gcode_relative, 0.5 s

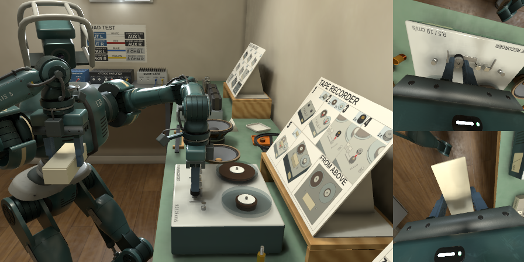R 322 -214 230, 0 0 -100, 82 57 0, 51. L 540 5 133, 0 0 -100, -54 84 0, 20. Base. Camera 936 -611 561, -50 79 -35, 84 54 1

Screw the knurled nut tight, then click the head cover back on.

T1 G91 G1 X0.0 Y0.0 Z0.0 A0.0 B0.0 C0.0 S41.4
T2 G91 G1 X0.1 Y-0.7 Z-0.1 A0.0 B0.0 C-2.6 S0.3
